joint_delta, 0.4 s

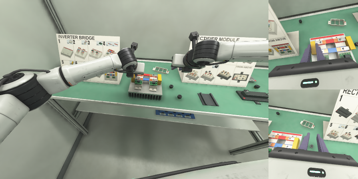R joints 118 58 -123 117 -128 65 86, 579 -328 150, 68 -20 -70, -29 -96 -1, 32. L joints 81 4 -85 77 -134 71 61, 627 -81 95, 62 -18 -77, -29 -96 0, 21. Torso joints 385. Base. Camera 149 -12 473, 67 -10 -73, -15 -99 0

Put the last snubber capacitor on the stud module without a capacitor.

L500500500501500500500511 B500500500
